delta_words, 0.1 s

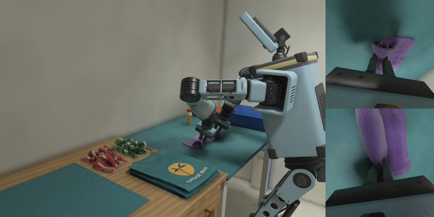R 347 554 1561, -37 93 5, -74 -32 59, 17. L 246 554 1430, -12 93 35, -75 -32 58, 16. Base. Camera 1381, 0 24 97, 100 -2 0

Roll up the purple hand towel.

R left 1 down 3 away 1 tipnear 1 tipright 2 close 8 L left 1 down 1 tipnear 1 tipright 2 close 8 B500500500
